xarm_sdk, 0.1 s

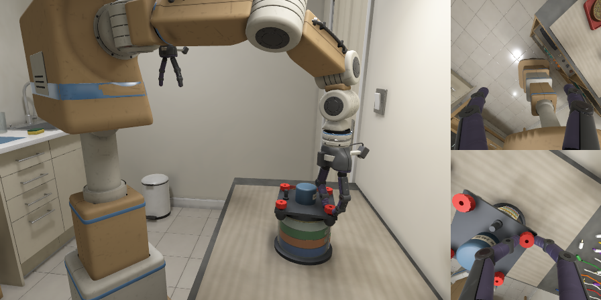R 332 -576 169, 0 0 -100, -44 -90 0, 20, tips 0 -17 147, 0 20 147. L 327 117 444, 0 0 -100, 0 -100 0, 126, tips 0 75 146, 0 -74 147. Base. Camera -247 -875 467, 63 73 -25, 76 -65 -2
right.set_servo_cartesian([331.7, -575.5, 169.0, -179.8, -0.1, -26.0])
right.set_gripper_position(135)
right.move_thumb(0.0, -17.0, 146.7)
right.move_index(0.0, 19.6, 147.1)
left.set_servo_cartesian([326.9, 117.2, 443.8, -180.0, 0.2, 0.0])
left.set_gripper_position(850)
left.move_thumb(0.0, 74.6, 146.0)
left.move_index(0.0, -74.0, 146.6)
base.move(0.0, 0.0, 0.0)

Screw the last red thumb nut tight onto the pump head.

right.set_servo_cartesian([331.3, -576.3, 168.8, -179.7, 0.0, -37.7])
right.set_gripper_position(19)
right.move_thumb(0.0, 3.0, 136.7)
right.move_index(0.0, -11.5, 131.5)
left.set_servo_cartesian([326.8, 117.1, 443.8, -180.0, 0.2, 0.0])
